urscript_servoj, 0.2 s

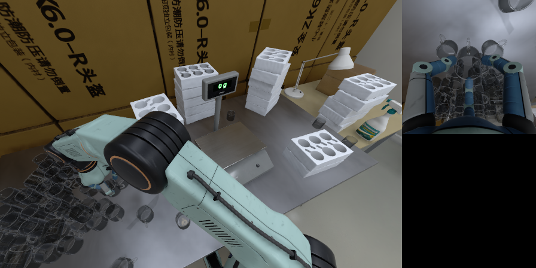R joints -44 44 70 -7 60 -91, 432 429 922, 0 0 -100, -75 66 0, 53, tips 0 -35 146, 30 17 146, -30 17 146. Torso joints 257. Base. Head -22 47. Camera 48 180 1505, 63 -26 -73, -38 -93 0
servoj([-0.7669, 0.7628, 1.2168, -0.1216, 1.0539, -1.5965])
rq_move(160)
set_thumb([0.000, -0.035, 0.146])
set_index([0.030, 0.017, 0.146])
set_middle([-0.030, 0.017, 0.146])
set_torso([0.257])
set_base([0.000, 0.000, 0.0000])
set_head([-0.3867, 0.8198])

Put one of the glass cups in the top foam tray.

servoj([-0.7700, 0.6649, 1.2352, -0.1203, 1.1404, -1.5850])
rq_move(187)
set_thumb([0.000, -0.025, 0.143])
set_index([0.018, 0.010, 0.142])
set_middle([-0.018, 0.010, 0.142])
